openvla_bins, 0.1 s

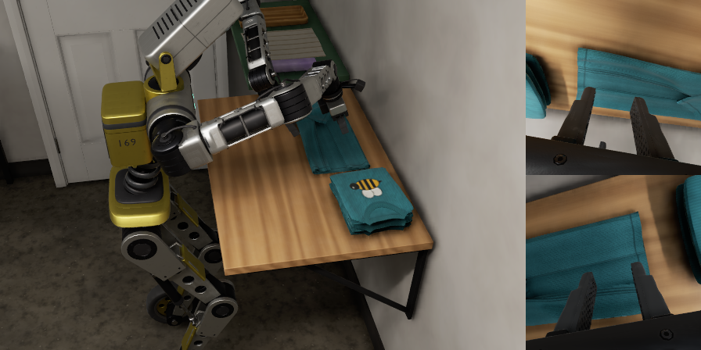R 237 -150 1828, 33 65 69, 17 67 -72, 38. L 91 -142 1821, 46 59 66, -17 -68 72, 38. Base. Camera 1186, 0 -78 -63

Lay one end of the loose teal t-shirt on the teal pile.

128 128 128 128 128 128 87 128 128 128 128 128 128 88 131 128 128
